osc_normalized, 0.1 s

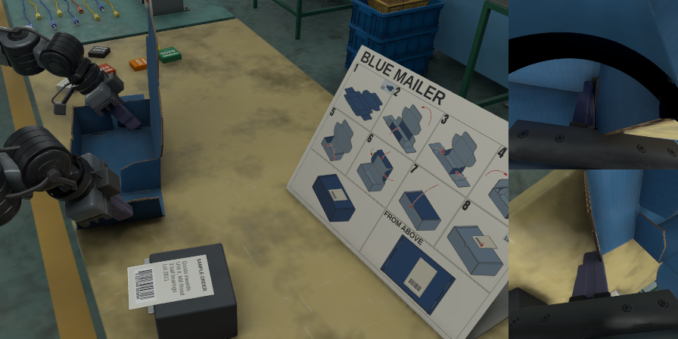R 608 -240 911, 40 36 -84, -2 92 39, 0. L 627 109 871, 55 1 -83, -2 100 0, 7. Base. Camera 691 -920 1489, 16 78 -60, 98 -20 0

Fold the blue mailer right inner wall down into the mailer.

[-0.002, 0.003, 0.002, 0.000, 0.000, 0.000, 0.89, -0.007, 0.001, -0.032, -0.003, -0.014, 0.014, 1.00, 0.000, 0.000, 0.000]
